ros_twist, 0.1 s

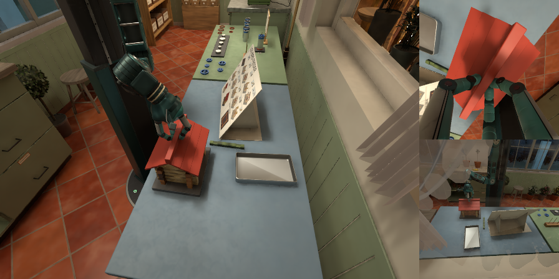R 334 -105 192, 0 5 -100, -88 -48 -2, 12, tips 0 -26 153, 7 4 152, -8 5 150. Base. Camera 747 -400 666, -46 53 -71, 77 63 -3

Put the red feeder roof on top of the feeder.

twist: {linear: {x: -0.006, y: 0.009, z: -0.023}, angular: {x: -0.11, y: -0.08, z: 0.00}}
gripper: {position: 0.000}
thumb: {thumb_x: 0.000, thumb_y: 0.000, thumb_z: 0.000}
index: {index_x: 0.000, index_y: 0.000, index_z: 0.000}
middle: {middle_x: -0.002, middle_y: -0.009, middle_z: 0.005}
cmd_vel: {linear: {x: 0.000, y: 0.000}, angular: {z: 0.00}}
